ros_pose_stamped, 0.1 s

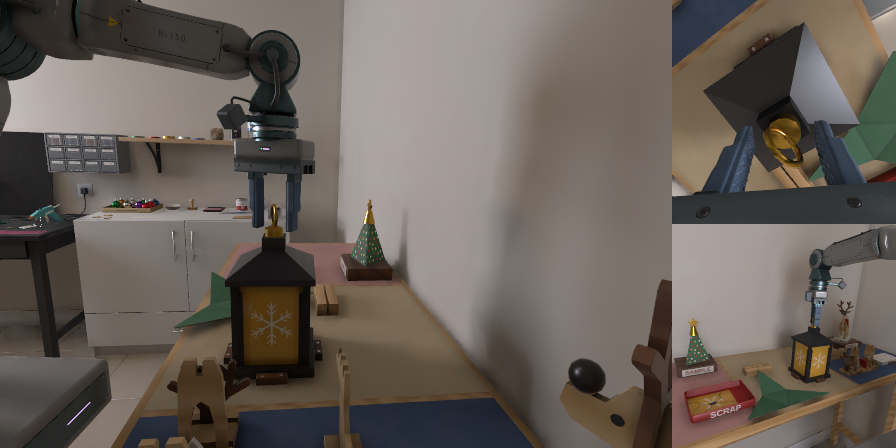R 487 156 223, 0 -1 -100, -93 37 0, 48. Camera 579 -365 327, 0 98 -20, 100 0 3
pose: {position: {x: 0.4874, y: 0.1557, z: 0.2232}, orientation: {x: 0.559, y: -0.829, z: 0.002, w: 0.003}}
gripper: {position: 0.0481}

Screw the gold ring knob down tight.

pose: {position: {x: 0.4859, y: 0.1548, z: 0.2471}, orientation: {x: 0.568, y: -0.823, z: 0.003, w: -0.008}}
